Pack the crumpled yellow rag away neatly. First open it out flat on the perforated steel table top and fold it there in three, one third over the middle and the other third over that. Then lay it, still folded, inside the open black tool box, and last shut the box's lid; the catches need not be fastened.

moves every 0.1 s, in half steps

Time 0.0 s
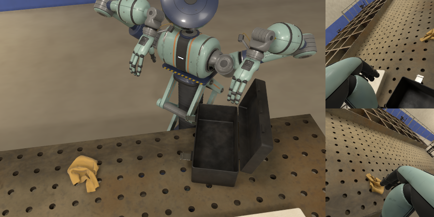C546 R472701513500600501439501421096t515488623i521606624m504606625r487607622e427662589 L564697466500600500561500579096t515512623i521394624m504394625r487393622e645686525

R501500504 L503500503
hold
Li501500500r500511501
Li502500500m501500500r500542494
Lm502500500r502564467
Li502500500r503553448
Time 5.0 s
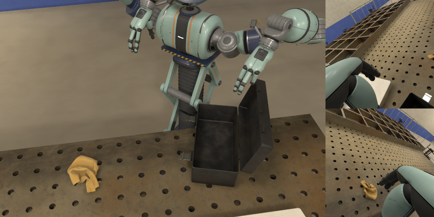C546 R472671513500600501439501421096t515488623i524605624m506606625r490540567e427632589 L564677453484599505556505583096t515512623i524395624m506394625r490460566e647666519

L494552451506494515500e488542436
L488560451508494514500e482544432
L478566453509496514500e478552425
L467572453509498512500e472562416
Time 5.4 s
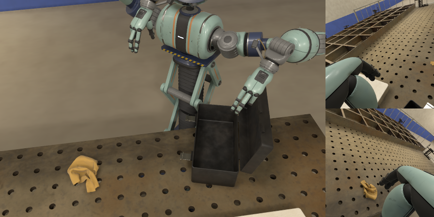C546 R472671513500600501439501421096t515488623i524605624m506606625r490540567e427632589 L561688443474596510552505585096t515512623i524395624m506394625r490460566e647675511

L459574456506500510500e465564413
L448578460506500510500e458562413
L438580466507502508500e451562412
L429580471505504507500e447560411
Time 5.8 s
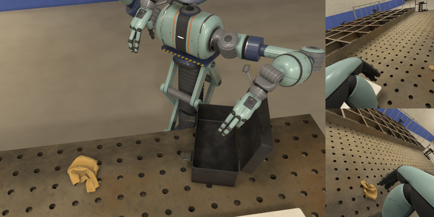C546 R472671513500600501439501421096t515488623i524605624m506606625r490540567e427631589 L548706433465592517552504585096t515512623i524395624m506394625r490460566e642685498

L422582476504504505500
L414580484503506503500
Re493512488 L412578493501510502500e427548421
L410574500497510499500e425538428
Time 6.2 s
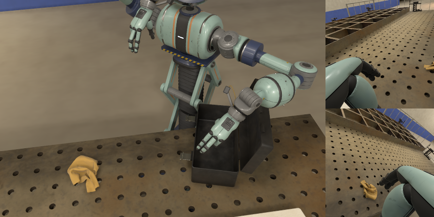C546 R472671513500600501439501421096t515488623i524605624m506606625r490540567e427631589 L530724428464591522557502582096t515512623i524395624m506394625r490460566e632695485

L401570506497512497500e416528427
L404568513496514495500e411516431
L410564517492514495500e413514441
L418558521489514494500e413506446
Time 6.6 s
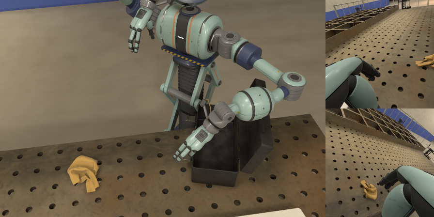C546 R472671513500600501439501421096t515488623i524605624m506606625r490540567e427631589 L509739430470593522565503576096t515512623i524395624m506394625r490460566e618698474

L424554525490516491500e413500452
L430550525488516492500e410496455
L436544524486516492500e415490462
L445544523486516491500e419488467
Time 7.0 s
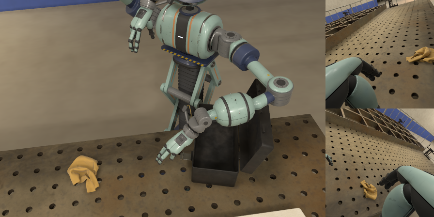C546 R472671513500600501439501421096t515488623i524605624m506606625r490540567e427631589 L493751434478596517574505567096t515512623i524395624m506394625r490460566e604696466

L453540522486516491500e420486471
Re491510488 L460532519486516491500e425484477
Re493512488 L468528517486514492500e429482482
L475526514486514492500e437484486
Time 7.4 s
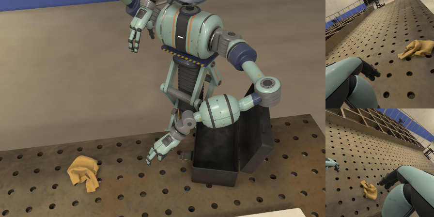C546 R472671513500600501439501421096t515488623i524605624m506606625r490540567e427631589 L484759438487599509582505557096t515512623i524395624m506394625r490460566e592692462

L481522512486512492500e437486488
L485518510488510492500e443488490
L488514509491510493500e448488492
L492512507492508495500e453488494
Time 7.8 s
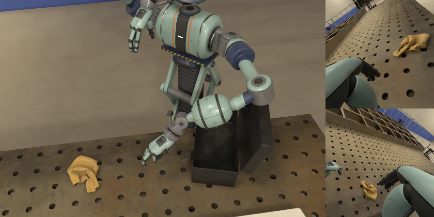C546 R472671513500600501439501421096t515488623i524605624m506606625r490540567e427631589 L480763439493600501587505549096t515512623i524395624m506394625r490460566e585688461

L496508506494506496500e460490496
L498504505495504498500e464494497
L500502504
hold
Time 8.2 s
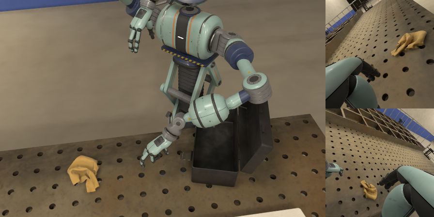C546 R472671513500600501439501421096t515488623i524605624m506606625r490540567e427632589 L479765439495600498588505547096t515512623i524395624m506394625r490460566e582686461

hold
hold
hold
L503498507
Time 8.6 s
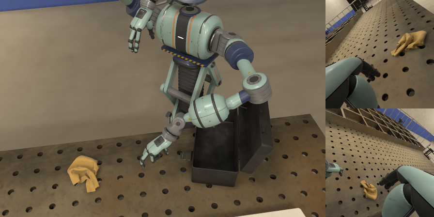C546 R472671513500600501439501421096t515488623i524605624m506606625r490540567e427632589 L479765439495600498588505547096t515512623i524395624m506394625r490460566e582686461

L505498509
hold
L502500506500502500500
hold
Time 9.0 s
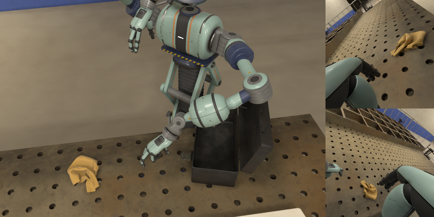C546 R472671513500600501439501421096t515488623i524605624m506606625r490540567e427632589 L480765439495600498589506546096t515512623i524395624m506394625r490460566e582686461

Ri500498501 Li500502501
R484520491t500503501i500493501m500496500 Lt500497501i500507501m500504500
R457554476498498501500t500507501i500490501m500493500 Lt500493501i500510501m500507500
R438576466500496500500t500510501i500489500m500490500 Lt500490501i500511500m500510500
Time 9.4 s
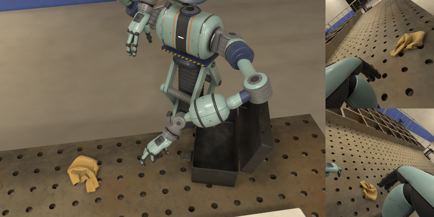C546 R468676510500600500439500421095t515490624i524598626m506603625r490540567e424635588 L480765439495600498589506546095t515510624i524402626m506397625r490460566e582686461

R432582462500496500500t500511501i500490500m500489500 Lt500489501i500510500m500511500
R434584461t500511500i500490500m500489500 Lt500489500i500510500m500511500
R437582464498496501500t500511500i500489500m500489500e459560483 Lt500489500i500511500m500511500
R439580463t500511500i500489500m500489500 Lt500489500i500511500m500511500
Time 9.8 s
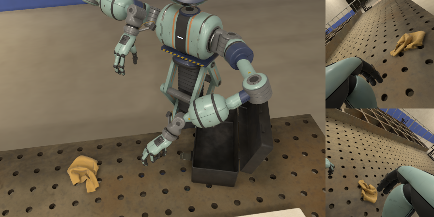C546 R453695501500600501441500419068t515504625i524585626m506589625r490540567e414647586 L479765439495600498589505546068t515496625i524415626m506411625r490460566e582686461

R437578464498498501500t500511500i500489500m500489500 Lt500489500i500511500m500511500
R434580463498496501500t500511500i500489500m500489500 Lt500489500i500511500m500511500
R433580464t500510500i500489500m500488500 Lt500490500i500510500m500512500
R434582463498498501500t500510500i500489500m500488500 Lt500490500i500506500m500511500
